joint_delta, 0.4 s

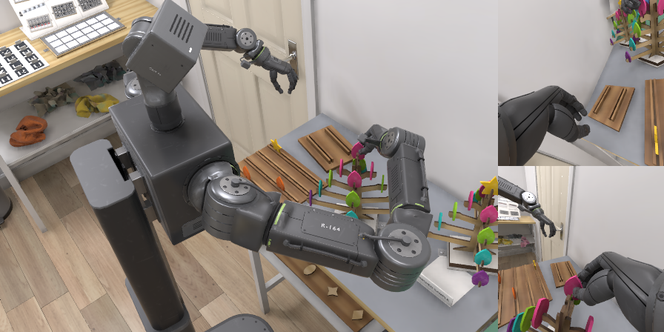R joints 70 50 -76 104 104 -43 8, 495 -57 245, -29 47 -84, 73 67 13, 0, tips 11 33 103, 17 46 105, 3 45 104, -10 61 102, -23 63 92. L joints 94 76 -113 91 128 -37 -41, 517 358 181, -1 -21 -98, -82 57 -11, 14, tips 10 -28 104, 17 -55 106, 3 -54 106, -11 -61 102, -23 -63 92. Torso joints 844. Base. Camera -123 -820 1139, 27 68 -69, 87 -48 -13

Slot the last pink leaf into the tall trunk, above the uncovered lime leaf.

R477493518478542489418499t501506498i500497499m500497499l500500500 Lt500501500m500499500r500500500l500500500 B500500500
